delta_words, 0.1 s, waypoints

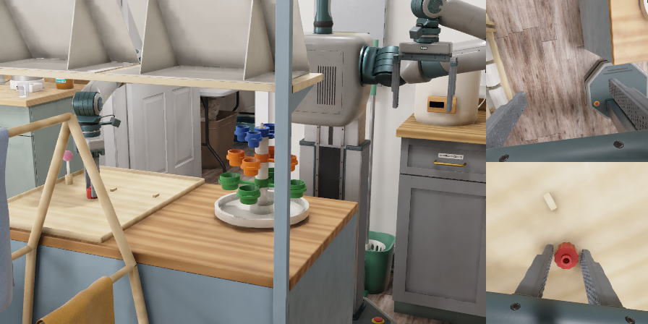R -445 590 1903, 0 100 0, 49 0 -87, 43. L 472 315 1763, 0 100 0, -91 0 42, 128. Base. Camera 618, 0 26 97, 100 0 0

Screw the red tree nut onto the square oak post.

R right 0 tipaway 0 L right 0 B500499500
